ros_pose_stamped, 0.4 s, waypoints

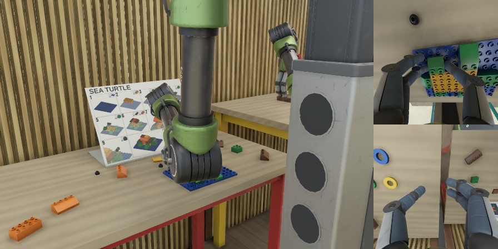R 513 -379 221, -1 0 -100, -30 95 0, 41, tips 0 -30 145, 12 29 147, -12 29 147. L 441 120 30, -2 9 -100, -5 -100 -9, 32, tips 0 24 146, 12 -30 147, -12 -19 147. Base. Camera -451 475 438, 88 -38 -27, -40 -92 -1
right_pose: {position: {x: 0.5132, y: -0.3793, z: 0.2209}, orientation: {x: 0.151, y: -0.989, z: -0.001, w: 0.004}}
right_gripper: {position: 0.0412}
right_thumb: {thumb_x: 0.0000, thumb_y: -0.0295, thumb_z: 0.1452}
right_index: {index_x: 0.0115, index_y: 0.0285, index_z: 0.1469}
right_middle: {middle_x: -0.0115, middle_y: 0.0289, middle_z: 0.1465}
left_pose: {position: {x: 0.4412, y: 0.1198, z: 0.0302}, orientation: {x: -0.999, y: 0.023, z: 0.009, w: 0.044}}
left_gripper: {position: 0.0319}
left_thumb: {thumb_x: 0.0000, thumb_y: 0.0242, thumb_z: 0.1459}
left_index: {index_x: 0.0115, index_y: -0.0303, index_z: 0.1471}
left_middle: {middle_x: -0.0115, middle_y: -0.0192, middle_z: 0.1473}
base: {forward: 0.0000, left: 0.0000, turn_left: 0.000}

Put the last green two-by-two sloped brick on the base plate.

right_pose: {position: {x: 0.5133, y: -0.3793, z: 0.2209}, orientation: {x: 0.151, y: -0.989, z: -0.001, w: 0.004}}
right_gripper: {position: 0.0417}
right_thumb: {thumb_x: 0.0000, thumb_y: -0.0291, thumb_z: 0.1453}
right_index: {index_x: 0.0115, index_y: 0.0288, index_z: 0.1469}
right_middle: {middle_x: -0.0115, middle_y: 0.0287, middle_z: 0.1465}
left_pose: {position: {x: 0.4417, y: 0.1217, z: 0.0315}, orientation: {x: -0.999, y: 0.030, z: 0.000, w: 0.029}}
left_gripper: {position: 0.0162}
left_thumb: {thumb_x: 0.0000, thumb_y: 0.0143, thumb_z: 0.1440}
left_index: {index_x: 0.0115, index_y: -0.0308, index_z: 0.1470}
left_middle: {middle_x: -0.0115, middle_y: -0.0036, middle_z: 0.1424}
base: {forward: -0.0001, left: -0.0001, turn_left: 0.000}
